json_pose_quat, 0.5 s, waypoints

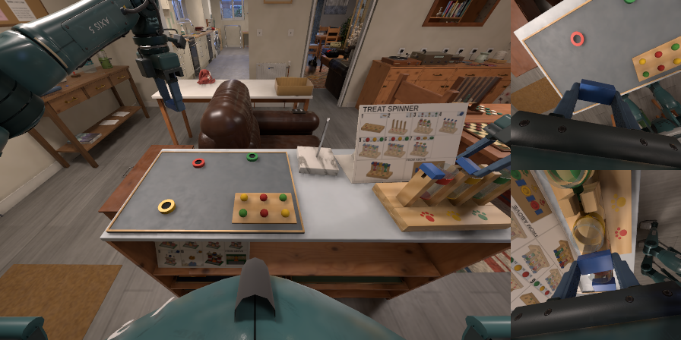R 466 -595 1047, 12 25 -96, -99 -1 -13, 50. L 592 228 1165, 1 -2 -100, -63 -78 1, 50. Base. Camera 112 0 1349, 74 0 -67, 0 -100 0
{"right": {"position": [0.466, -0.595, 1.047], "rotation": [0.134, -0.708, 0.692, 0.047], "gripper": 0.050}, "left": {"position": [0.592, 0.228, 1.165], "rotation": [0.009, 0.943, -0.332, 0.010], "gripper": 0.050}, "base": [0.000, 0.000, 0.000]}

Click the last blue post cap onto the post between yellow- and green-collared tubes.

{"right": {"position": [0.470, -0.590, 1.042], "gripper": 0.040}, "left": {"position": [0.592, 0.229, 1.165], "rotation": [0.012, 0.945, -0.328, 0.010], "gripper": 0.040}}
